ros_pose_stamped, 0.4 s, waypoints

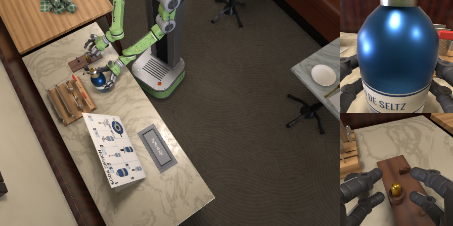R 487 -165 911, 68 -54 -50, -63 -77 -2, 35, tips 18 -25 147, 18 26 146, -18 25 146, -18 -25 146. L 595 34 887, 97 -17 -17, -17 -98 0, 82, tips 18 50 147, 18 -49 147, -18 -49 147, -18 50 147. Base. Camera 872 798 2180, -27 -20 -94, -60 80 0
right_pose: {position: {x: 0.4873, y: -0.1651, z: 0.9109}, orientation: {x: 0.813, y: -0.296, z: 0.475, w: 0.161}}
right_gripper: {position: 0.0347}
right_thumb: {thumb_x: 0.0183, thumb_y: -0.0250, thumb_z: 0.1467}
right_index: {index_x: 0.0184, index_y: 0.0258, index_z: 0.1465}
right_middle: {middle_x: -0.0184, middle_y: 0.0255, middle_z: 0.1464}
right_ring: {ring_x: -0.0184, ring_y: -0.0251, ring_z: 0.1465}
left_pose: {position: {x: 0.5947, y: 0.0337, z: 0.8872}, orientation: {x: 0.763, y: -0.065, z: 0.641, w: 0.058}}
left_gripper: {position: 0.0823}
left_thumb: {thumb_x: 0.0182, thumb_y: 0.0495, thumb_z: 0.1469}
left_index: {index_x: 0.0184, index_y: -0.0488, index_z: 0.1466}
left_middle: {middle_x: -0.0184, middle_y: -0.0485, middle_z: 0.1467}
left_ring: {ring_x: -0.0184, ring_y: 0.0496, ring_z: 0.1466}
base: {forward: 0.0000, left: 0.0000, turn_left: 0.000}

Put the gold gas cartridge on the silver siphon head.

right_pose: {position: {x: 0.5123, y: -0.1834, z: 0.8751}, orientation: {x: 0.814, y: -0.297, z: 0.472, w: 0.165}}
right_gripper: {position: 0.0279}
right_thumb: {thumb_x: 0.0183, thumb_y: -0.0224, thumb_z: 0.1467}
right_index: {index_x: 0.0184, index_y: 0.0229, index_z: 0.1464}
right_middle: {middle_x: -0.0184, middle_y: 0.0226, middle_z: 0.1463}
right_ring: {ring_x: -0.0184, ring_y: -0.0227, ring_z: 0.1466}
left_pose: {position: {x: 0.5947, y: 0.0340, z: 0.8877}, orientation: {x: 0.763, y: -0.064, z: 0.641, w: 0.058}}
left_gripper: {position: 0.0672}
left_thumb: {thumb_x: 0.0184, thumb_y: 0.0294, thumb_z: 0.1457}
left_index: {index_x: 0.0164, index_y: -0.0137, index_z: 0.1406}
left_middle: {middle_x: -0.0204, middle_y: -0.0135, middle_z: 0.1407}
left_ring: {ring_x: -0.0204, ring_y: 0.0116, ring_z: 0.1406}
